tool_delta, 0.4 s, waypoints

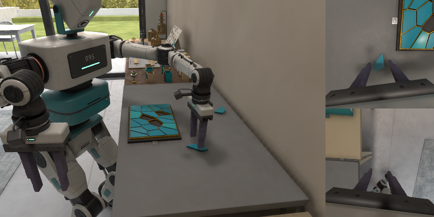R -279 427 428, 0 100 0, -100 0 -3, 55. L 133 521 764, -1 100 1, -27 -1 96, 65. Base. Camera 568, 0 45 89, 100 0 0

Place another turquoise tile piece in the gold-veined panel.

R500500500500500500500 L493493507501499500500 B500500500
